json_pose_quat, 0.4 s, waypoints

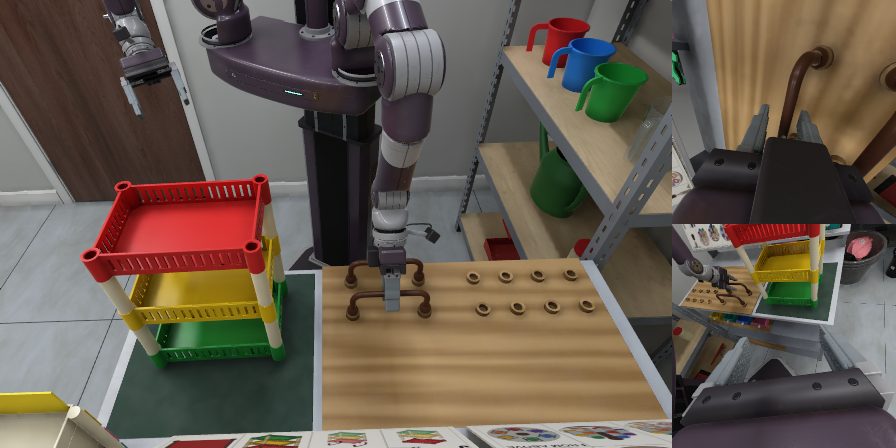R 281 -204 325, 41 70 -59, 82 -56 -10, 94. L 330 408 69, 43 28 -86, -73 -46 -51, 42. Base. Camera 813 590 803, -59 -38 -71, -52 86 -3
{"right": {"position": [0.281, -0.204, 0.325], "rotation": [0.248, -0.798, -0.396, -0.381], "gripper": 0.094}, "left": {"position": [0.330, 0.408, 0.069], "rotation": [0.234, -0.844, 0.466, -0.126], "gripper": 0.042}, "base": [0.000, 0.000, 0.000]}

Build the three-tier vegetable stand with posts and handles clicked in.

{"left": {"position": [0.333, 0.409, 0.063], "rotation": [0.233, -0.844, 0.465, -0.126]}}
